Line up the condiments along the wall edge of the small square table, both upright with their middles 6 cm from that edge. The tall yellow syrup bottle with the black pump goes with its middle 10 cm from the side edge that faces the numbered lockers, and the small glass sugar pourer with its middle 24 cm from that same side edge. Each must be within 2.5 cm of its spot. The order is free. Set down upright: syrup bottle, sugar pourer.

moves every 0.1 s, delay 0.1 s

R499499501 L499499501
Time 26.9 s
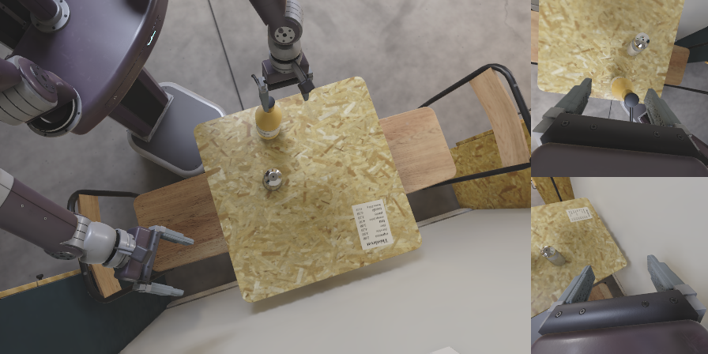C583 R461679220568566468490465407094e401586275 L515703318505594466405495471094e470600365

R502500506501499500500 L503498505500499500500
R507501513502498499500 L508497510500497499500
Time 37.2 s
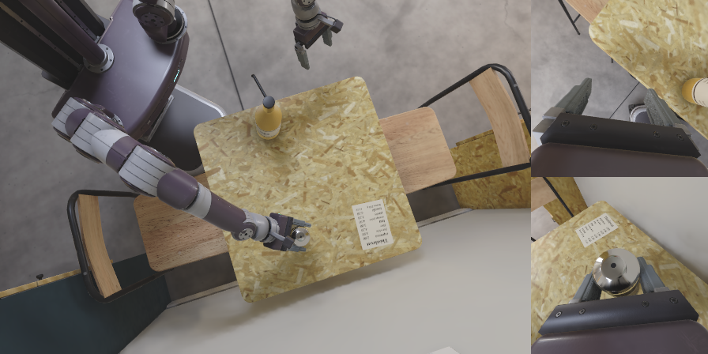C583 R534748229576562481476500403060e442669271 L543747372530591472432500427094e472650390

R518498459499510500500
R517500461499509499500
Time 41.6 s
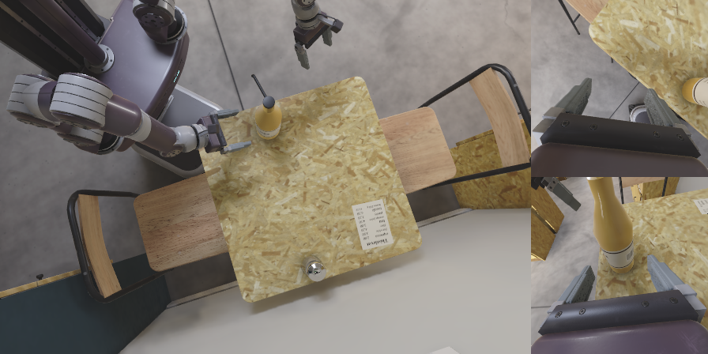C583 R486745313580552531536500407094e417650300 L543747372529591472432500427094e473650390

hold
R506499504
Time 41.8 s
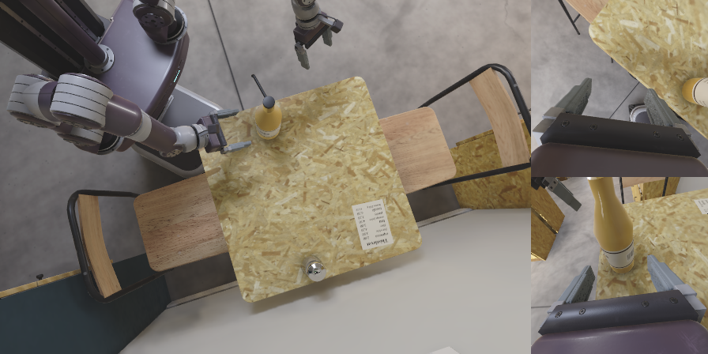C583 R486745313579552531537500407094e417650300 L543747372529591472432500427094e473650390

R513500509
R520501512
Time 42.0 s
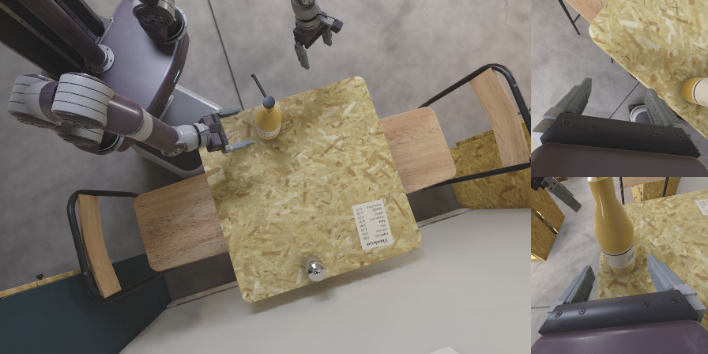C583 R489745315580552531537500407094e418650300 L543747372529591472432500427094e473650390

R525501513
R528502513
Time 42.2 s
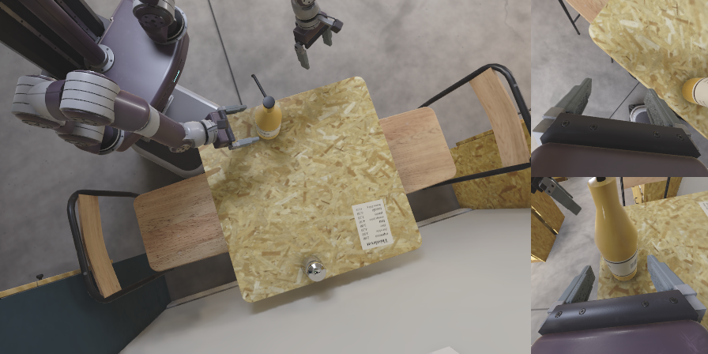C583 R494745318579552531537500407094e420651302 L543747372529591472432500427094e473650390

R529502512
R526502511
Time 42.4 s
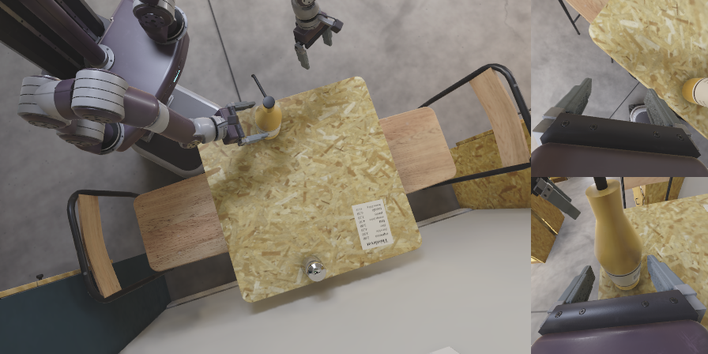C583 R500746320579552531537500407094e424653304 L543747372529591472432500427094e473650390

R522501510
R518500508
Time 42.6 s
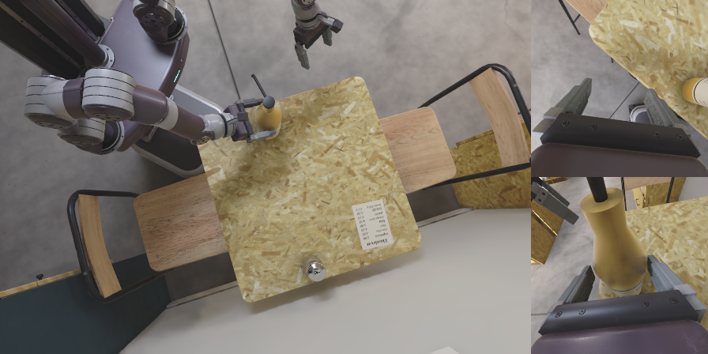C583 R506747323579552531537500407094e427655305 L543747372529591472432500427094e473650390

R513500505
R506500502
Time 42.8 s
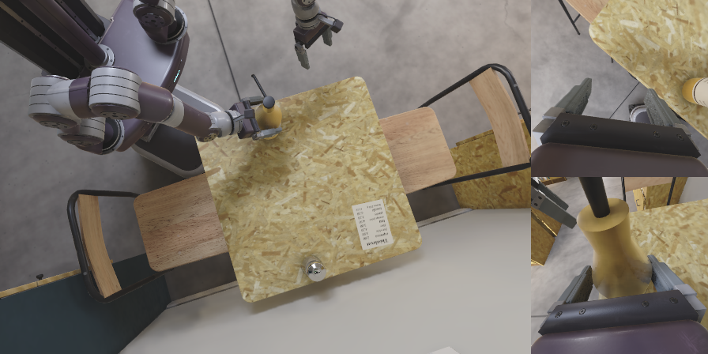C583 R510747325579552531537500407094e430656306 L543747372529591472432500427094e473650390

hold
hold
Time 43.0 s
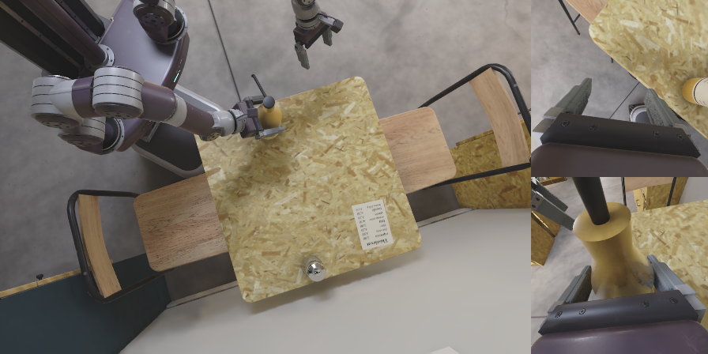C583 R511747325579552531537500407094e431657307 L543747372529591472432500427094e473650390

hold
R499499500
R499499500500499500460
R499499500500499500460
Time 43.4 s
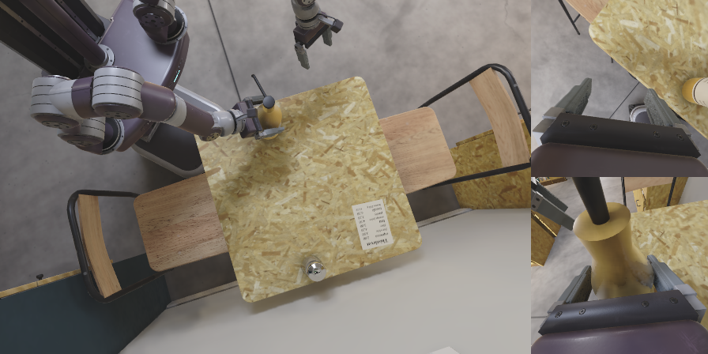C583 R511747325579552531537500407094e431657307 L543747372529591472432500427094e473650390

R498500500500500500460
R498500500500500499490
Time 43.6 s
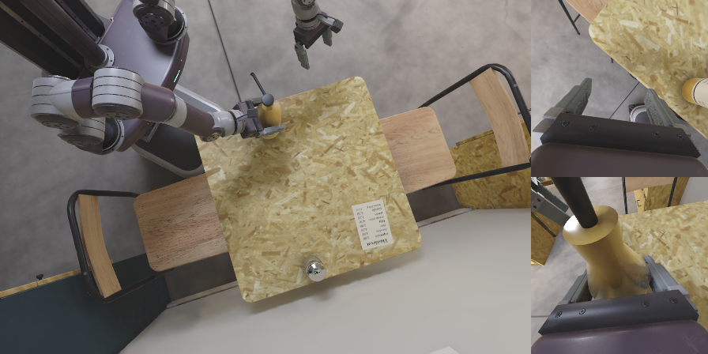C583 R511747325579552532537500407083e431657307 L543747372529591472432500427094e473650390

R498496500500500499490
R499490501499500500490
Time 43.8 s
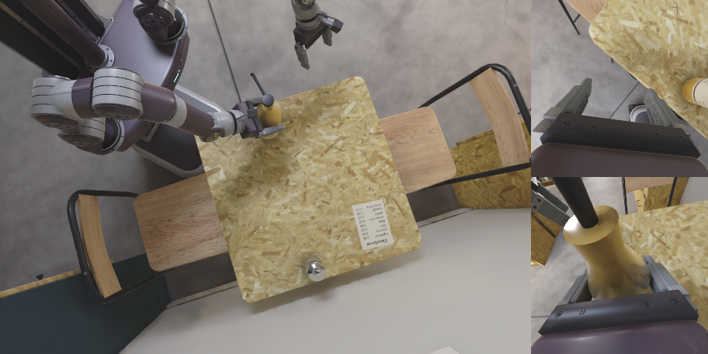C583 R511747325579552532537500407084e431657306 L543747372529591472432500427094e473650390

R499481501
R500471500
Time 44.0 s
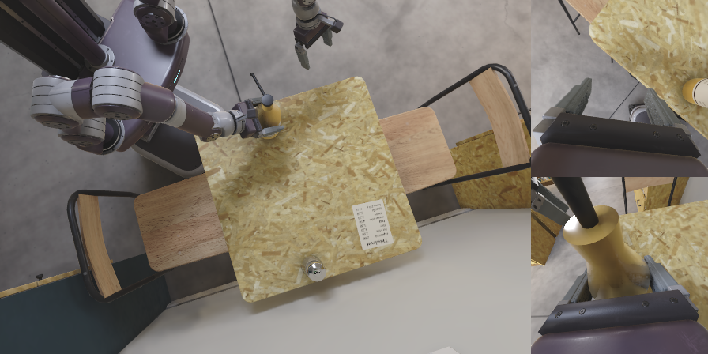C583 R511747325579553532537500407084e430656307 L544748372529592472432500427094e473650390

R498471499
R499479499 L498499500
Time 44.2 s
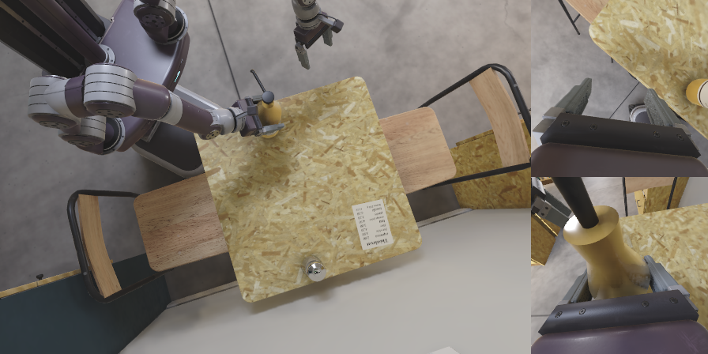C583 R511741325579553532537500407084e427653307 L544747372529591472432500427094e472650390

R499488499
hold
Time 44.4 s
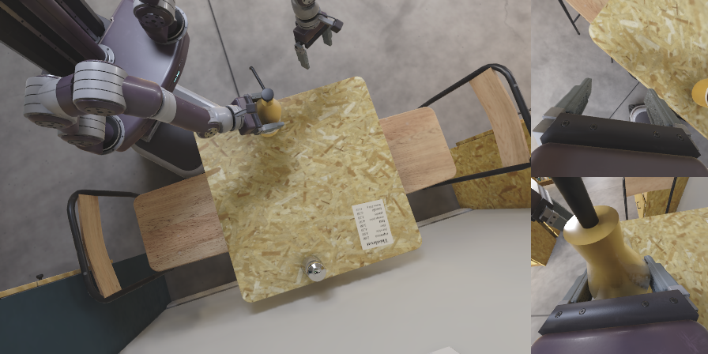C583 R511737325579553532537500407084e425651307 L543747372529591472432500427094e472650390

hold
hold
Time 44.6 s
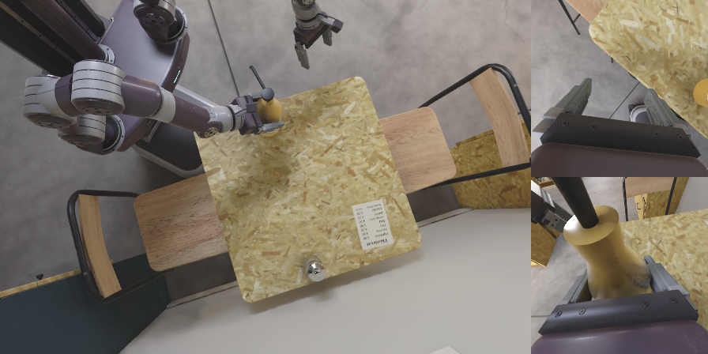C583 R511737325579552532537500407084e425650307 L544748372529591472432500427094e473650390

R500496491500501499500
R503496481500503500500
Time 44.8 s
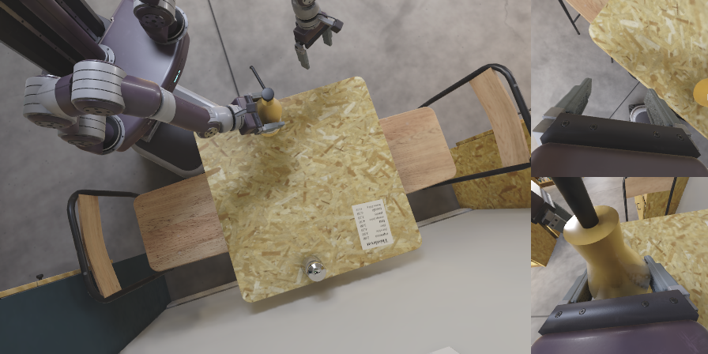C583 R511737324579552532537500407084e425650307 L543747372529591472432500427094e472650390

R506496469500505500500
R508496460500507499500
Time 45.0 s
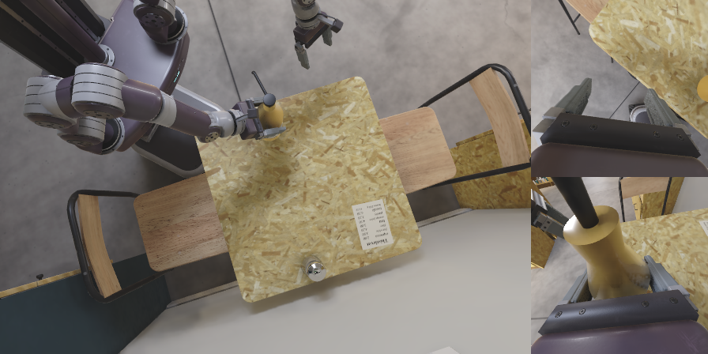C583 R513737319580552529535500406084e425650305 L543747372529591472432500427094e472650390

R509496452500509500500
R510496448500511500500
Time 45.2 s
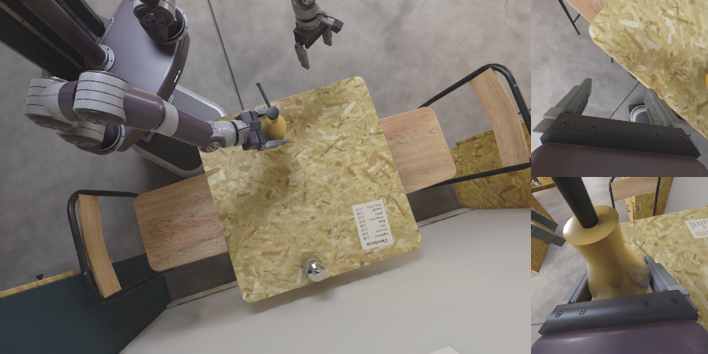C583 R515737310582552525529500404084e426651302 L544747372529591472432500427094e472650390

R511496445500512499500
R510497445500512500500
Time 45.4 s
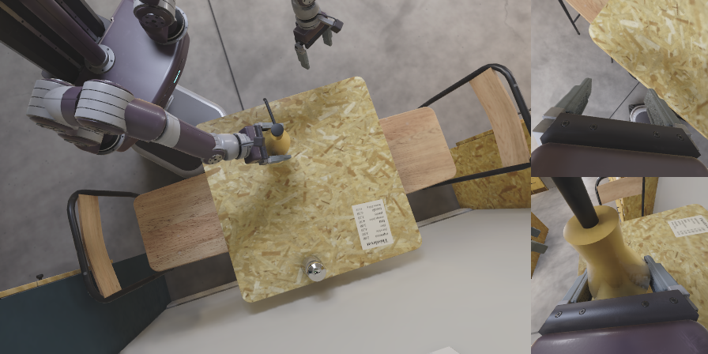C583 R518737298584552518521500402084e427652298 L543747372529591472432500427094e472650390

R508496444500513500500
R506496443500514500500
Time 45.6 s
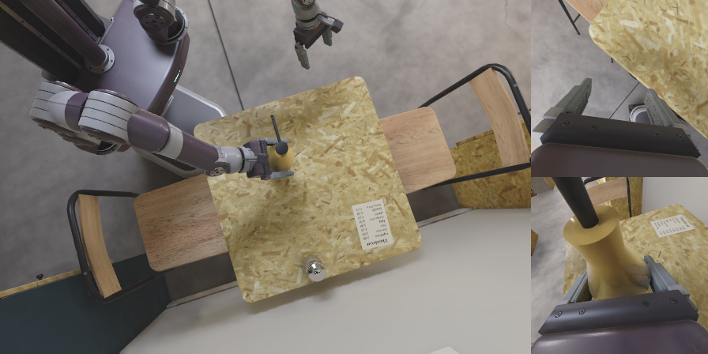C583 R521737286585552511513500401084e428653294 L543747372529591472432500427094e472650390

R503496444500515500500
R501495444500515499500
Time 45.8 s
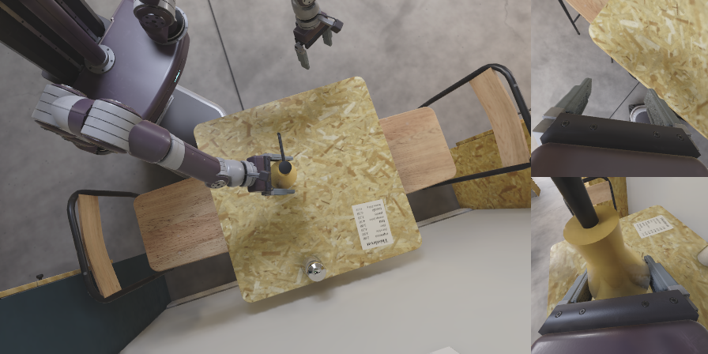C583 R522737273585552502502500400084e429655290 L543747372529591472432500427094e472650390

R498495444500515500500
R496496443500514500500
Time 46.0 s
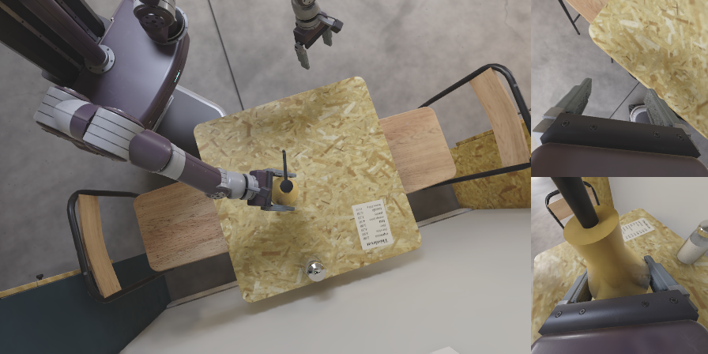C583 R523737261585552492491500400084e430656286 L543747372529591472432500427094e472650390

R494495444500514499500
R491496445500514500500
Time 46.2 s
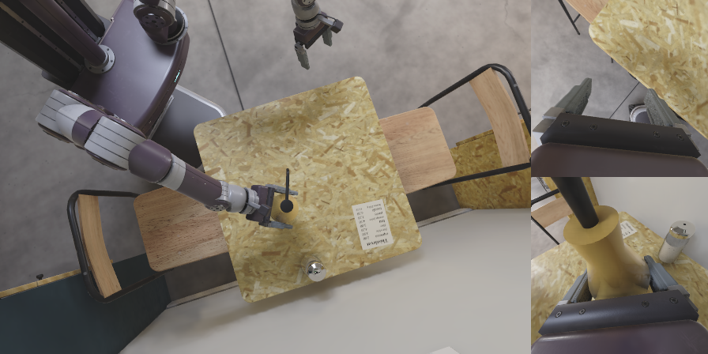C583 R522737248584552484481500402084e430657283 L543747372529591472432500427094e472650390

R488495446500514500500
R486495447500514500500
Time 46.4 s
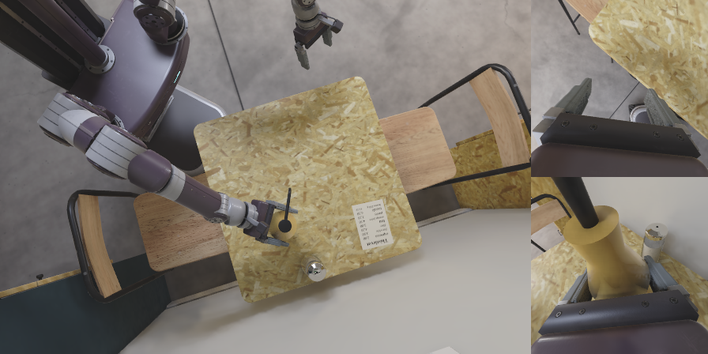C583 R521737236582552475471500404084e430659279 L543747372529591472432500427094e472650390

R485495446500513500500
R485495447500512500500
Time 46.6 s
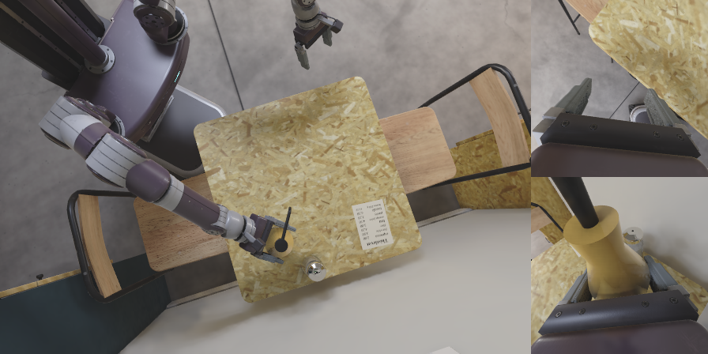C583 R518737224579552467461500408084e430661275 L543747372529591472432500427094e472650390

R484497448500511499500
R485500451500510499500
